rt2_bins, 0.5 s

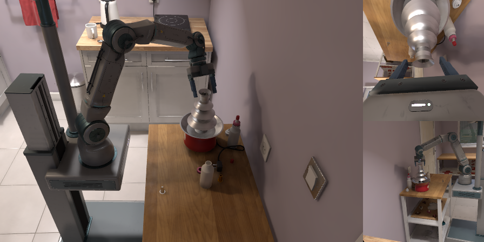R 525 156 298, 23 -54 -81, 92 39 0, 84. Base. Camera 383 -883 975, 3 78 -63, 100 -1 4

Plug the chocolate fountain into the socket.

0 132 124 164 144 137 150 112 128 128 128
